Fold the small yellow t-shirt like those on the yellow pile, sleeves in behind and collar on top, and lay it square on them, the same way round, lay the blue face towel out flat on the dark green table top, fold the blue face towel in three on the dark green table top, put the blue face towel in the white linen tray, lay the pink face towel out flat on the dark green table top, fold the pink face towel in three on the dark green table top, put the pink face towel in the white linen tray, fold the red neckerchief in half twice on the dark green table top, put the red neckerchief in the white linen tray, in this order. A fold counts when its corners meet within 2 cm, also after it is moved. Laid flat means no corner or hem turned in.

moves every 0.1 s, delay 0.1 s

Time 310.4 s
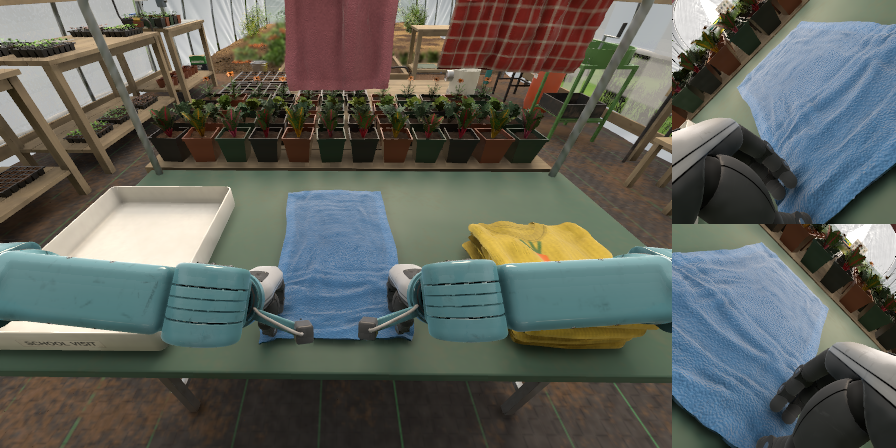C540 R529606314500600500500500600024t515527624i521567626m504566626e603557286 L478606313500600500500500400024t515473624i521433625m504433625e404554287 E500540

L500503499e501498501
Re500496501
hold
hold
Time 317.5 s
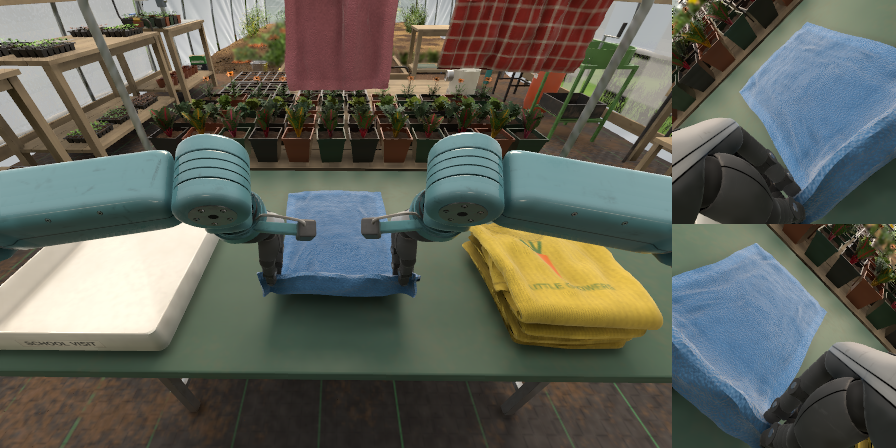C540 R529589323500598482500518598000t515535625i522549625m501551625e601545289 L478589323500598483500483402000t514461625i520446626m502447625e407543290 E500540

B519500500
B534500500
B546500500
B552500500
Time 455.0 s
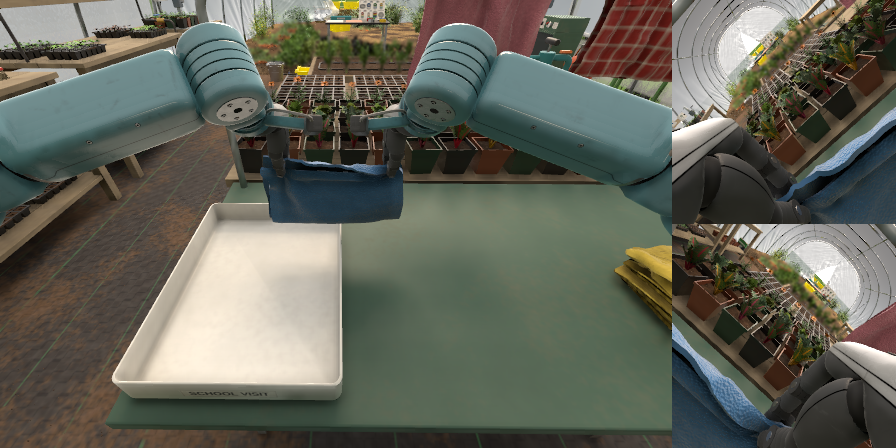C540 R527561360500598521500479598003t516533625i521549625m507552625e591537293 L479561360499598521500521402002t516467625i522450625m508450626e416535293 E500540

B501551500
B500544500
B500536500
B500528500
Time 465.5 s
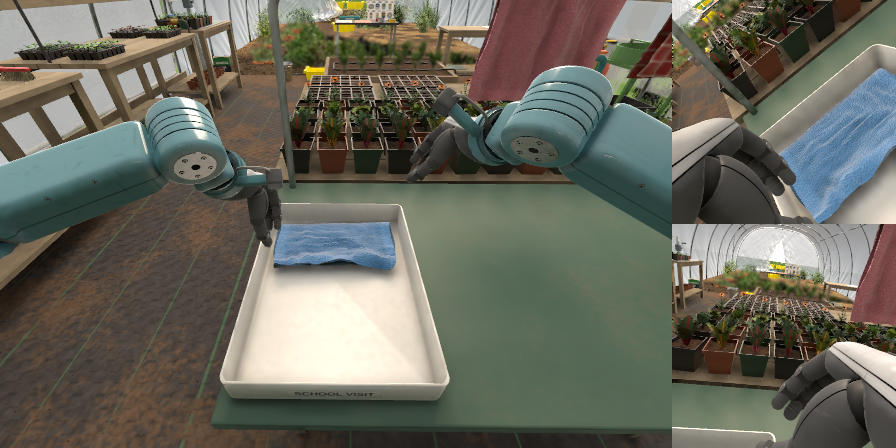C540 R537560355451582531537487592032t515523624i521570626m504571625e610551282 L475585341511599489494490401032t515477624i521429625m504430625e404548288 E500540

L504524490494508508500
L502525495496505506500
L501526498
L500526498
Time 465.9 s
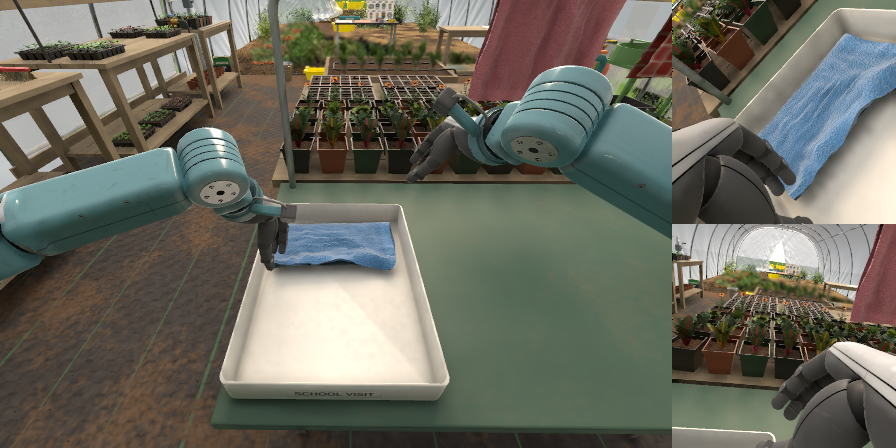C540 R537560355451582531537487592032t515523624i521570626m504571625e610551282 L476595337500598483486483402032t515477624i521429625m504430625e407551289 E500540

L499523498e498508498
L500518497
L500512497
L500506498
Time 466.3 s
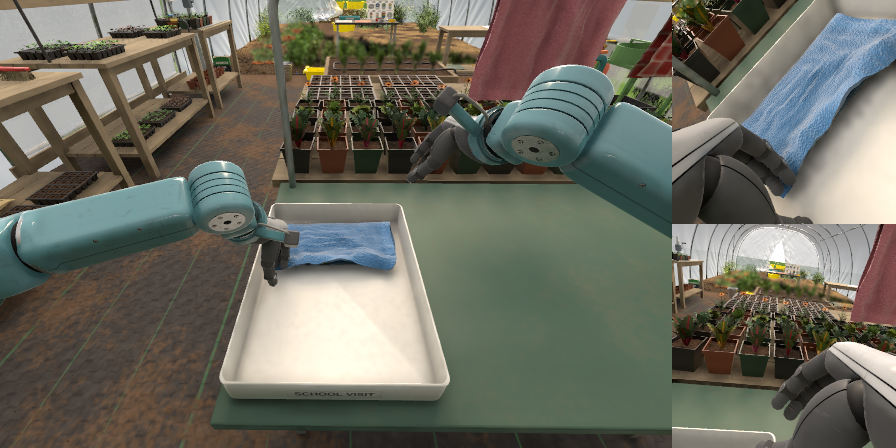C540 R537560355451582531537487592032t515523624i521570626m504571625e610551282 L476604336500598483486483402032t515477624i521429625m504430625e406555288 E500540

L500502499
hold
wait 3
L500499501
hold
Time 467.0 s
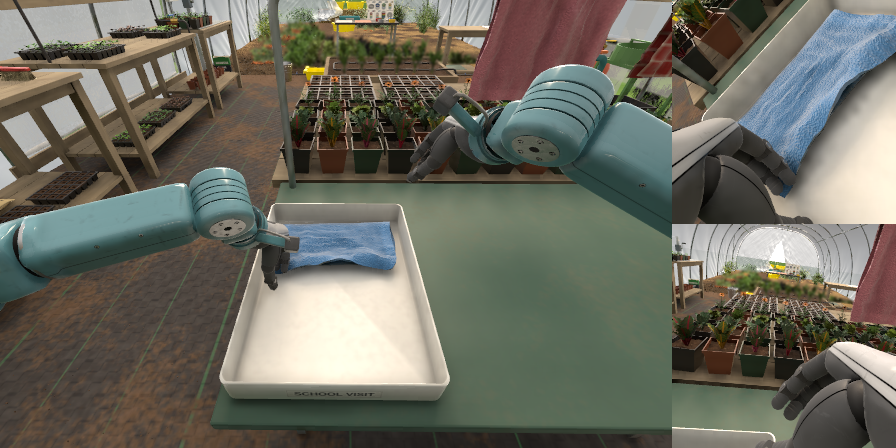C540 R537560355451582531537487592032t515523624i521570626m504571625e610551282 L476605335500598483486483402032t515477624i521429625m504430625e406556288 E500540

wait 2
L500501500
L500503500
L500505499
L500505499
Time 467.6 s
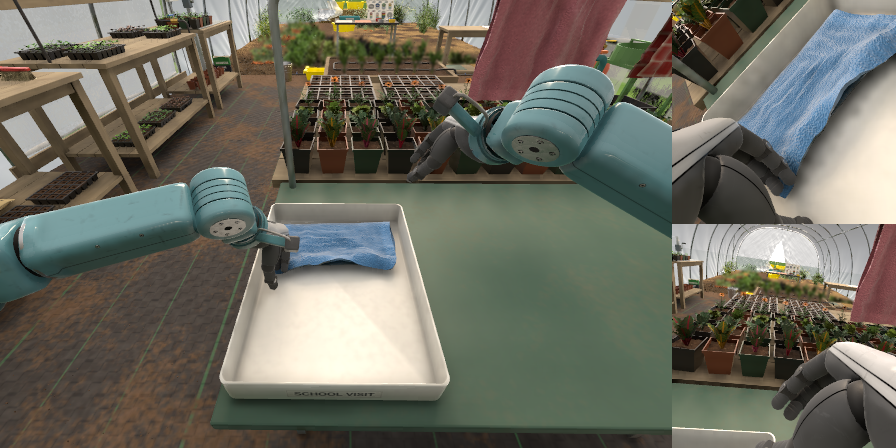C540 R537560355451582531537487592032t515523624i521570626m504571625e610551282 L476605335500598483486483402032t515477624i521429625m504430625e406556288 E500540

L500504499
hold
L500502500
hold
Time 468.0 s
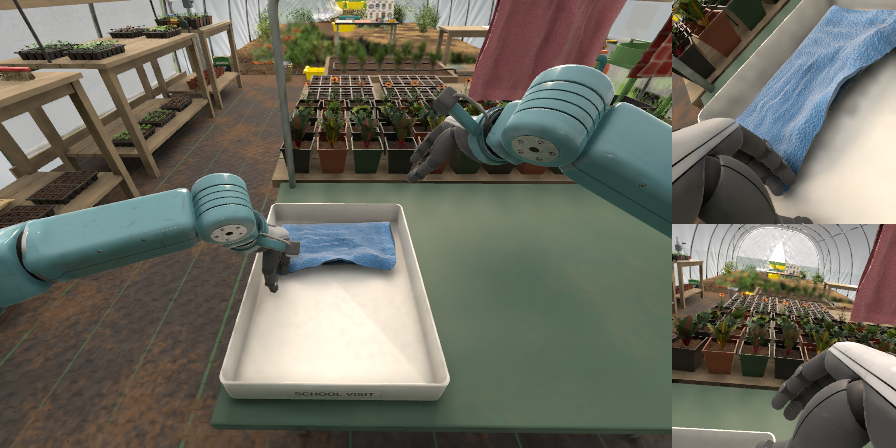C540 R537560355451582531537487592032t515523624i521570626m504571625e610551282 L476607335500599483486483402032t515477624i521429625m504430625e406557288 E500540

hold
L500501499
hold
hold
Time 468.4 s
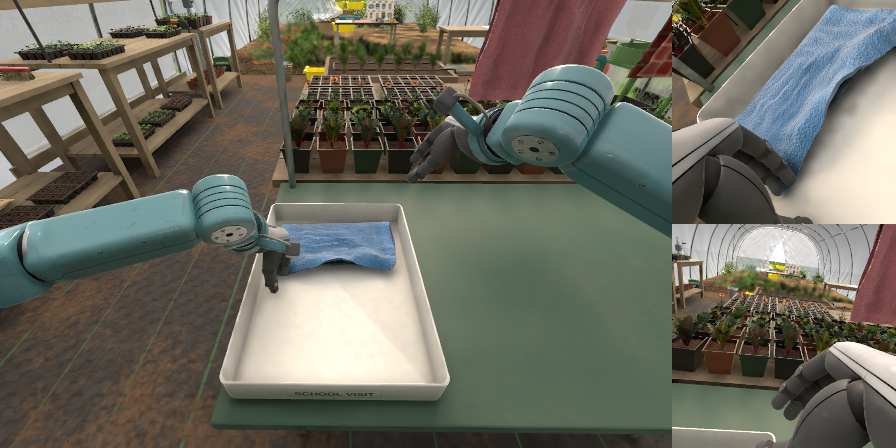C540 R537560355451582531537487592032t515523624i521570626m504571625e610551282 L476607335500599483486483402032t515477624i521429625m504430625e406557288 E500540

Li501500500m499500501
L500496500
L500488499
L500479500
L500471503
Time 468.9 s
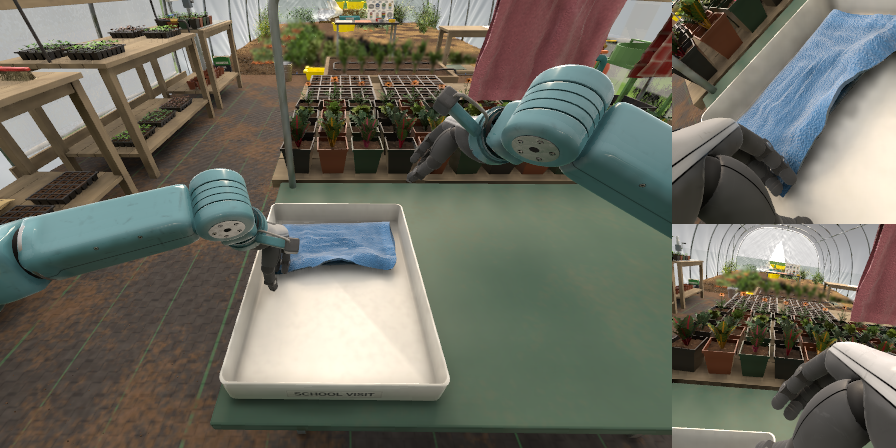C540 R537560355451582531537487592032t515523624i521570626m504571625e610551282 L476604335500598483486483402032t515477624i522429625m504429626e406556288 E500540

L500467507m501500499
L500467512
L500470514500498497500
L497472513501495493500
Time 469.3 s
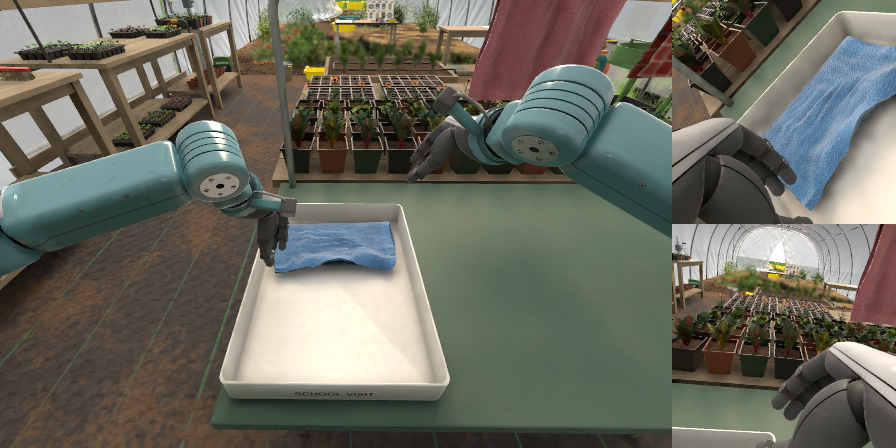C540 R537560355451582531537487592032t515523624i521570626m504571625e610551282 L476590338501599483487483402032t515477624i522429625m504430625e407550289 E500540

L494472511503492490500e491490496
L492471511503491489500
L491471511503491488500
L490473512503490488500
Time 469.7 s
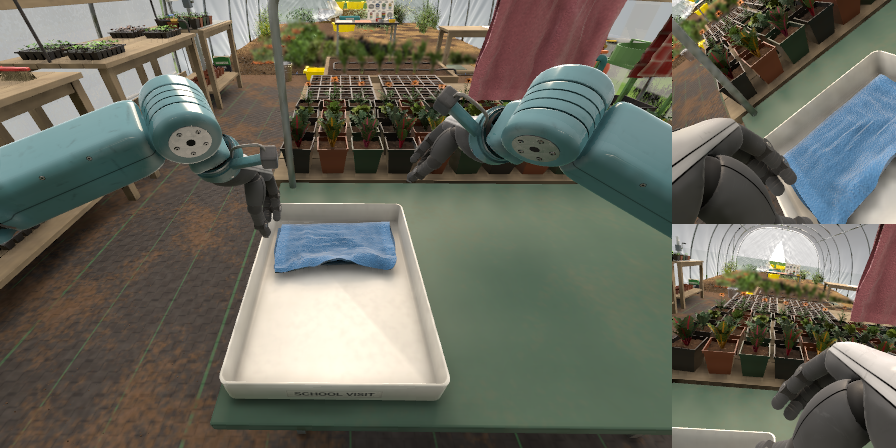C540 R537559355451582531537487592032t515523624i521570626m504571625e610551282 L474578344517598487496488401032t515477624i522429625m504430625e405546288 E500540

L490476512503490488500
L491479511503491488500
L491482510503491488500
L491483510503490488500
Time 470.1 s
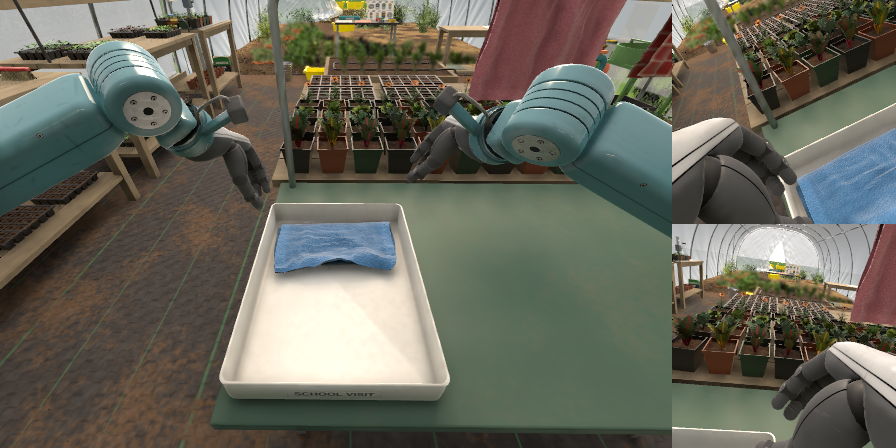C540 R537559355451582531537487592032t515523624i521570626m504571625e610551282 L471568349535593495508492401032t515477624i522429625m504430625e400545285 E500540

L492485510503491488500
L493487510503491489500
L494491508502493491500
L496493506502495493500
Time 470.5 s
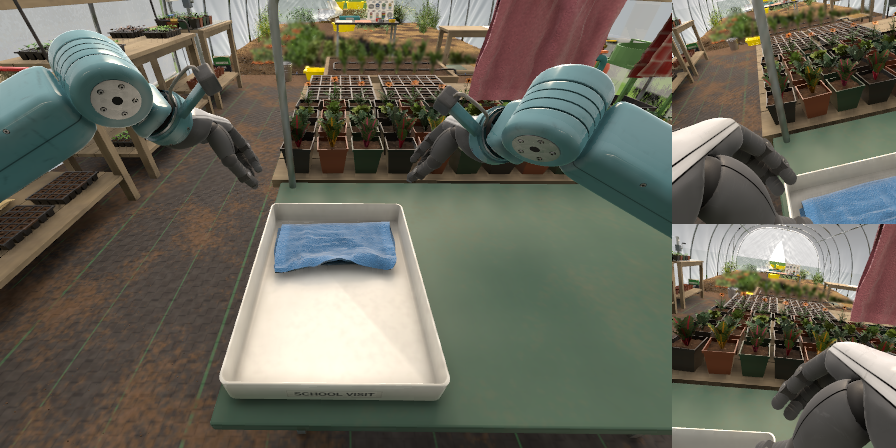C540 R537559355451582531537487592032t515523624i521570626m504571625e610551282 L468561353551586505520493402032t515477624i522429625m504430625e397546283 E500540

L498496504501497496500
hold
L500500500
hold
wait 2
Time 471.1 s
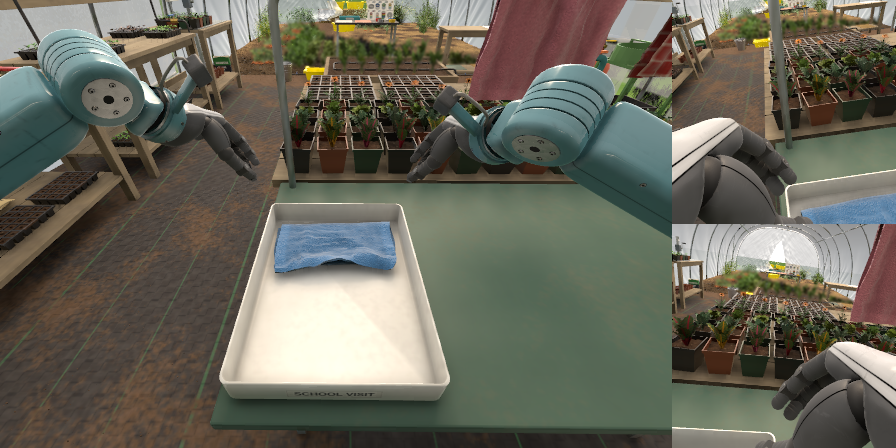C540 R537559355451582531537487592032t515523624i521570626m504571625e610551282 L467560355555583507523493403032t515477624i522429625m504430625e396547282 E500540

L503505498501500503500t500502500i499498500m500498500
L505511495502502507500
L508516493502503512500
L509519491502504515500e506496505
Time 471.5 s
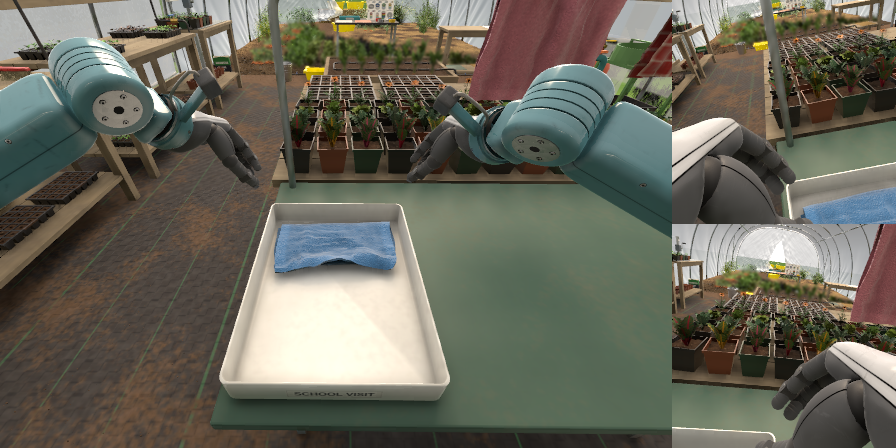C540 R537559355451582531537487592032t515523624i521570626m504571625e610551282 L468563353549587508522497402035t515478624i521428625m504428625e396547282 E500540

L510520491503505515500
L509520491503505515500
L509520492503504516500
L508519494503504516500
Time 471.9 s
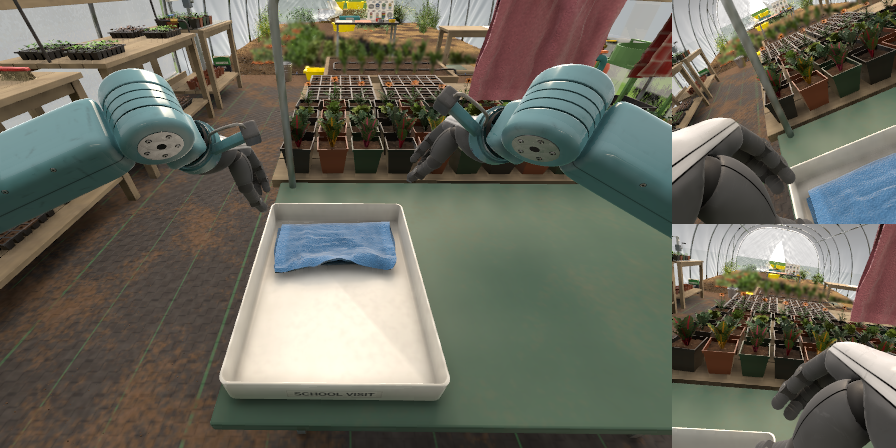C540 R537559355451582531537487592032t515523624i521570626m504571625e610551282 L472572350529595509515505401036t515479624i521428625m504428625e399547285 E500540

L507520495503504515500
L505522496502504514500
L505524496502504512500
L505527497502504511500
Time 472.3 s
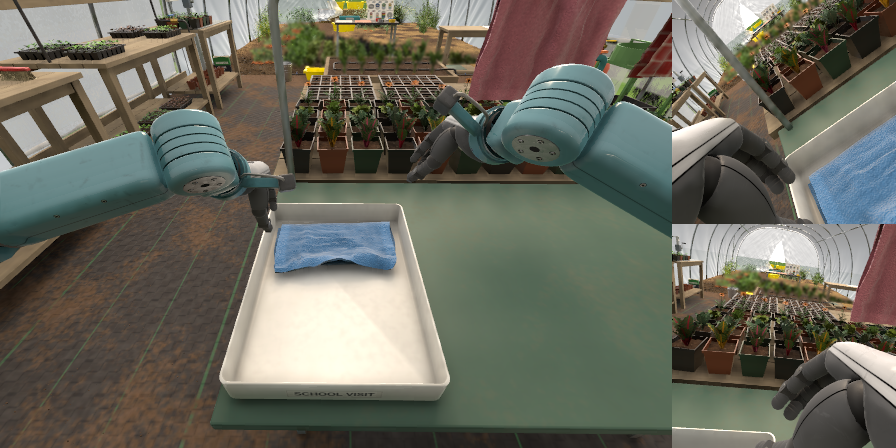C540 R537559355451582531537487592032t515523624i521570626m504571625e610551282 L474581348508599512507512401036t515479624i521428625m504428625e404548288 E500540

L505528497502503511500e510506505
L504528498502503512500e511505505
L502528498502502508500e507509502
L501528499501501503500
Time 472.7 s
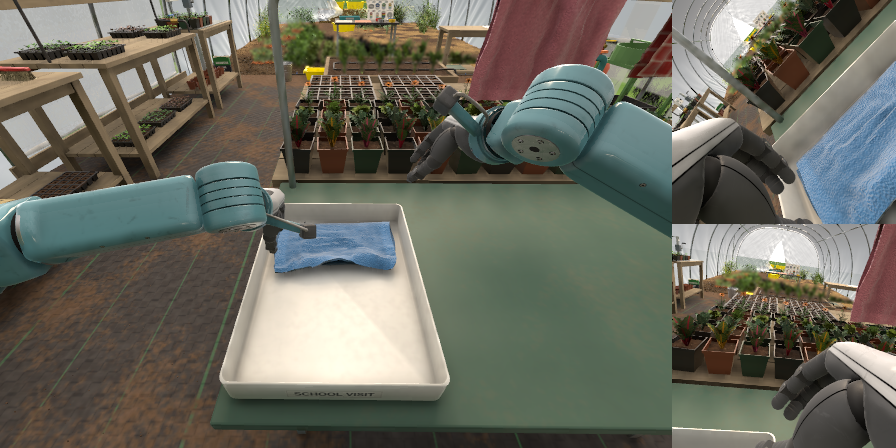C540 R537560355451582531537487592032t515523624i521570626m504571625e610551282 L475593347492599515500515401036t515479624i521428625m504428625e409551290 E500540

L500527499
L500524499
L500519498
L500513498
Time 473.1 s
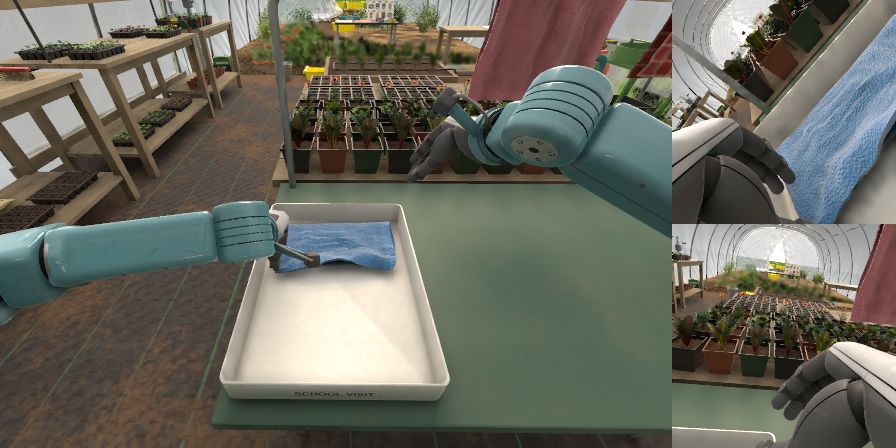C540 R537560355451582531537487592032t515523624i521570626m504571625e610551282 L475604346491598516500516401036t515479624i521428625m504428625e409556290 E500540

L500507499
L500502500
hold
hold
L500501500
